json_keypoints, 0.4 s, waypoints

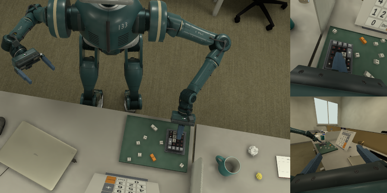R 283 -285 1017, 68 73 -7, 72 -65 25, 110. L 492 346 806, 71 -11 -70, -16 -99 -1, 0. Base. Camera 889 55 2117, -42 9 -90, 2 100 9
{"right": {"points": [201.4, -372.2, 1024.9, 236.9, -242.8, 1000.1, 330.0, -327.3, 1033.1]}, "left": {"points": [407.5, 360.0, 889.4, 490.6, 336.5, 805.5, 493.9, 356.2, 805.6]}, "base": [0.0, 0.0, 0.000]}

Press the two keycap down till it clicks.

{"right": {"points": [201.9, -371.8, 1024.8, 237.4, -242.4, 999.9, 330.5, -327.0, 1032.9]}, "left": {"points": [406.9, 359.9, 881.2, 489.3, 336.6, 796.6, 492.6, 356.3, 796.7]}, "base": [-0.1, 0.2, 0.000]}
